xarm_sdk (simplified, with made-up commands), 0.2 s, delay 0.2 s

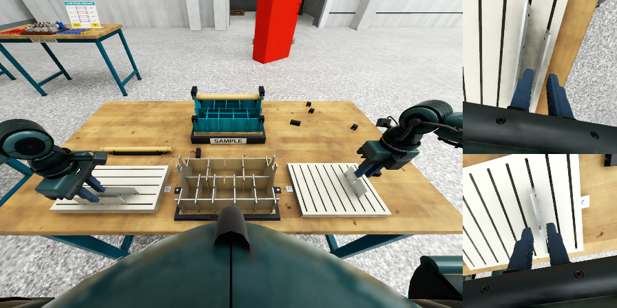R 396 -413 98, 1 0 -100, 1 -100 0, 20. L 327 380 98, 0 0 -100, -100 0 0, 20. Base. Head 0 48. Camera 108 0 507, 67 0 -74, 0 -100 0
right.set_servo_cartesian([396.1, -413.1, 98.2, 180.0, -0.4, 0.5])
right.set_gripper_position(153)
left.set_servo_cartesian([326.5, 380.2, 98.1, 180.0, -0.2, -89.9])
left.set_gripper_position(158)
base.move(0.0, 0.0, 0.0)
head.move(-0.1, 48.0)

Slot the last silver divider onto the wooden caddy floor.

right.set_servo_cartesian([395.9, -413.0, 68.9, 179.9, -0.4, 0.5])
left.set_servo_cartesian([326.7, 380.3, 98.2, 180.0, -0.2, -89.9])
base.move(0.0, -0.1, 0.0)
